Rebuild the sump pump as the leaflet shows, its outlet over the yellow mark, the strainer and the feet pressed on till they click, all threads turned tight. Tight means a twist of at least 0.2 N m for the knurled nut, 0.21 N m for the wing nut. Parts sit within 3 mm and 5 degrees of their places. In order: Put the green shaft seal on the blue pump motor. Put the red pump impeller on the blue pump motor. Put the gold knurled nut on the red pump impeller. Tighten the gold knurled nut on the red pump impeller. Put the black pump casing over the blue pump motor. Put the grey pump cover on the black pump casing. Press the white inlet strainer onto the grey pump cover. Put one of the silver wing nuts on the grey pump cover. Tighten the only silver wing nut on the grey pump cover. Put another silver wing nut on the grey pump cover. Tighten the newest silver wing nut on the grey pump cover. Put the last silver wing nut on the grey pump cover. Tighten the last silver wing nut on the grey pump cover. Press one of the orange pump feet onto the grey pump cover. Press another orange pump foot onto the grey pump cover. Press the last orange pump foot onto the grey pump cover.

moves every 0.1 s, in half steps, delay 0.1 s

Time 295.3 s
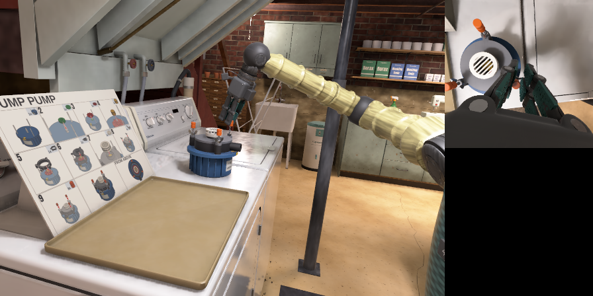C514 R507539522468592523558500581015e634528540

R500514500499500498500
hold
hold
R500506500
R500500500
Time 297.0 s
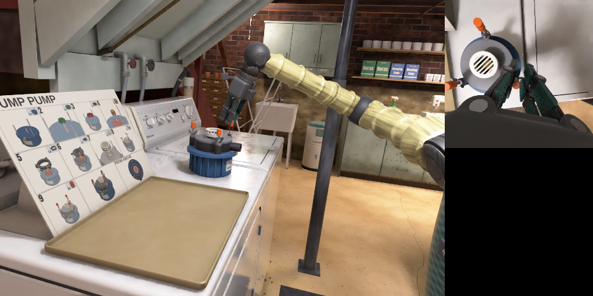C514 R507539522468592523558500581015e634527540

R498504505
hold
R497508499
R499514496
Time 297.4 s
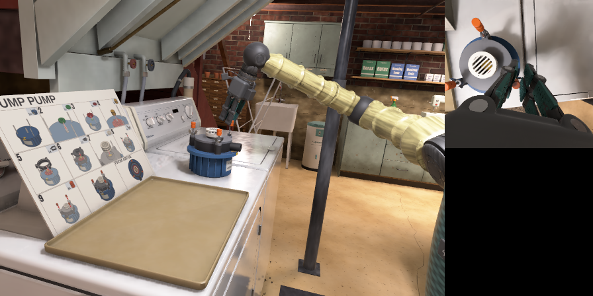C514 R507539522469592522558500581015e634527540

hold
hold
R499506498
R499500498
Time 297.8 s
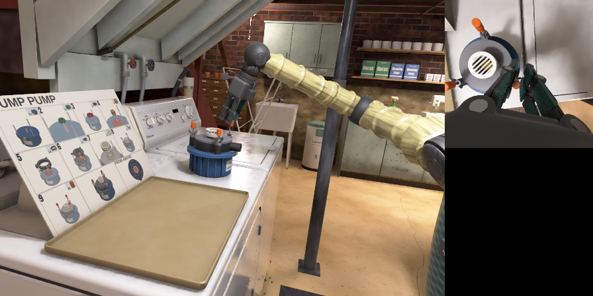C514 R507539522468592523558500581015e634527540

R499498498
hold
R499500498
R499504498
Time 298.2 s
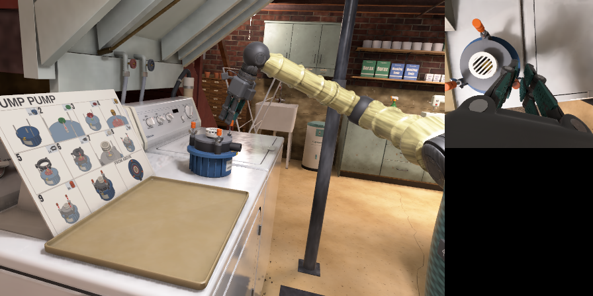C514 R507538522468592523558500581015e634527540

R501504496
R502502493
R503502497
R503502503
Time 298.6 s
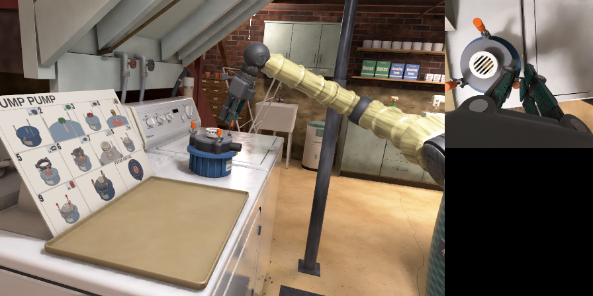C514 R507539522468592523558500581015e634527540

R500502506
R497502503
R494504500
R492504496
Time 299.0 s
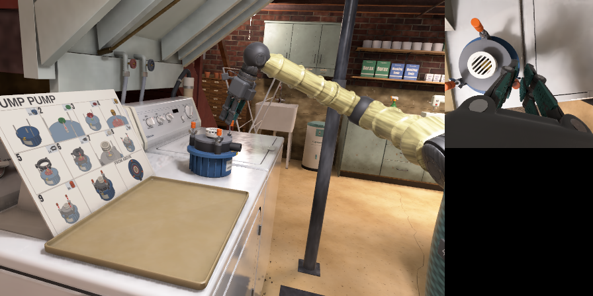C514 R507539523469592523558500581015e634527540

R495504493
R499504492
R502506495
R503508497
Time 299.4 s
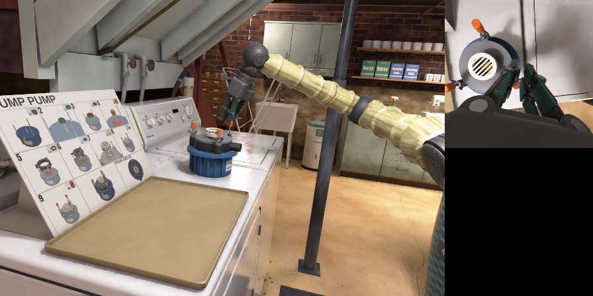C514 R506539522468592523558500581015e633527540

R503506497
hold
hold
R501510497
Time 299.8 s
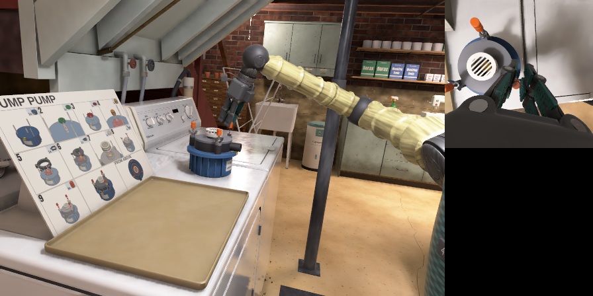C514 R506540523468592523558500581015e634527540

R499520498
R499522498
R500524500
R498524501
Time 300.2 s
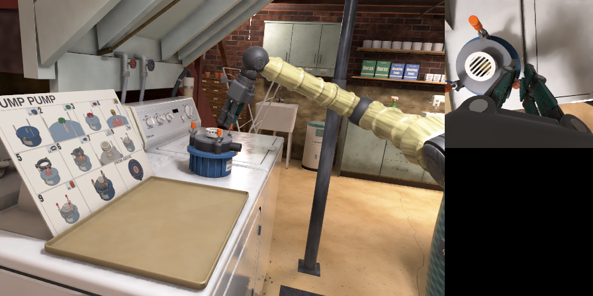C514 R506541523468592523558500581015e634528540

hold
hold
R501512497
R503502497
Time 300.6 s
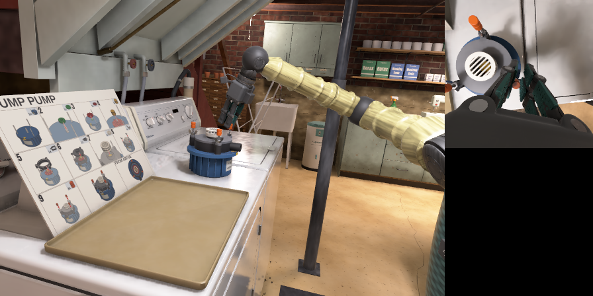C514 R506541523468592523558500581015e634528540

R503496497
R503494497
R502492495
hold
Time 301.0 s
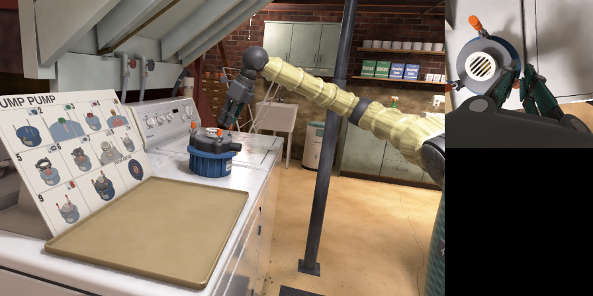C514 R506541523468592522558501581015e634528540

hold
R502496495
R503498497502500499516
hold
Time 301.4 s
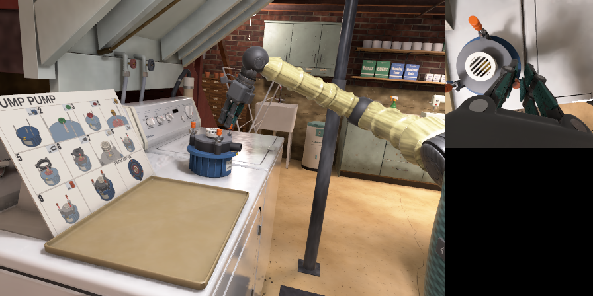C514 R506541523468592522558501581015e634528540

hold
R499502498
R499500498
R500482500
